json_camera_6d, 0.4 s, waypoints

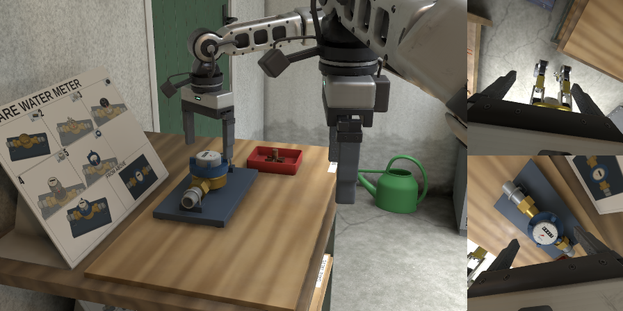R -53 -22 1123, 1 93 37, -69 -26 67, 109. L 127 18 637, 1 93 37, 10 -37 92, 110. Base. Camera 526, -1 -93 -37
{"right": {"position": [-0.053, -0.022, 1.123], "rotation": [-0.719, 0.264, -0.643, -0.695, -0.259, 0.671], "gripper": 0.109}, "left": {"position": [0.127, 0.018, 0.637], "rotation": [-0.995, -0.025, 0.099, 0.101, -0.369, 0.924], "gripper": 0.110}, "base": [0.000, 0.000, 0.000]}

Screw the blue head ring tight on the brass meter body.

{"right": {"position": [-0.004, -0.069, 1.087], "rotation": [-0.470, 0.333, -0.817, -0.882, -0.160, 0.442], "gripper": 0.110}, "left": {"position": [0.127, 0.018, 0.637], "rotation": [-0.995, -0.026, 0.099, 0.101, -0.369, 0.924], "gripper": 0.110}, "base": [0.000, 0.000, 0.000]}
